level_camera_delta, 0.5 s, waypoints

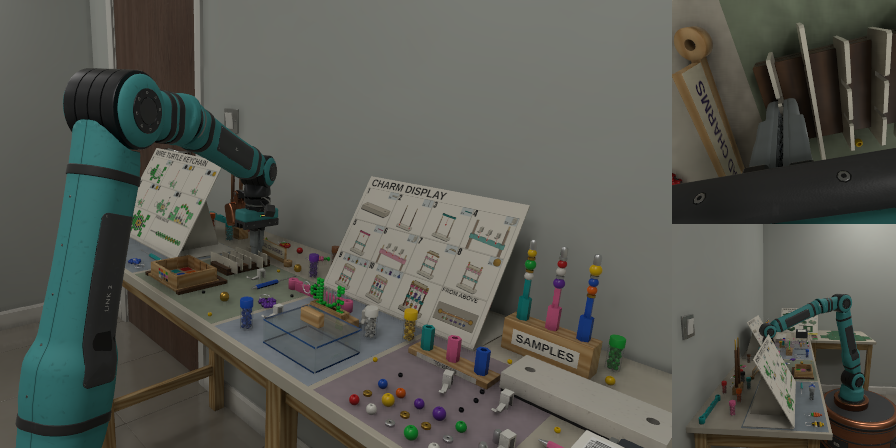R -197 399 1304, 0 100 0, -72 0 -69, 2. Base. Camera 1233, 1 23 97, 100 -5 0

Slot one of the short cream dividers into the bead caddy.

R500499498500500500498
